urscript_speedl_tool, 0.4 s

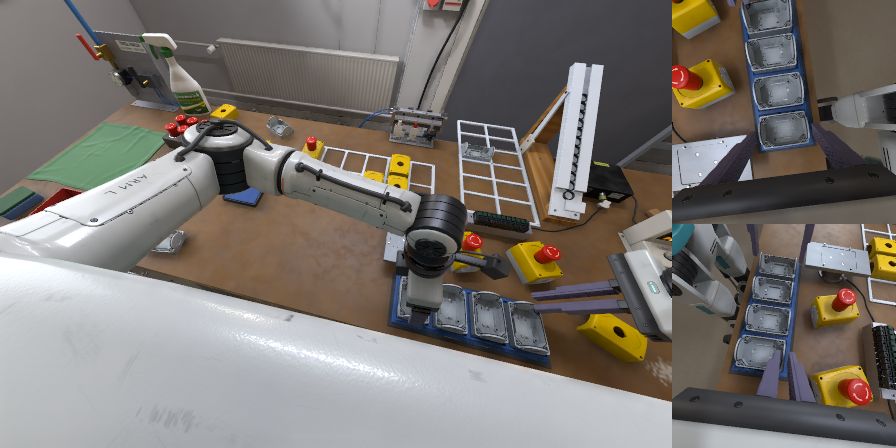R 429 480 114, -46 88 12, 25 0 97, 14. L 173 485 133, 20 98 -5, -24 0 -97, 102. Base. Head 13 57. Camera 547, 0 84 54, 100 0 0

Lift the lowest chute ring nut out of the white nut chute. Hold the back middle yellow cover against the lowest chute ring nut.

speedl(in_tool([-0.005, 0.104, -0.113, -0.19, -0.13, 0.48]), a=5) # right
rq_move(181) # right
speedl(in_tool([-0.073, -0.093, -0.099, 0.10, -0.10, -0.45]), a=5) # left
rq_move(41) # left
set_base([0.000, 0.000, 0.000])
set_head([0.00, 0.00])
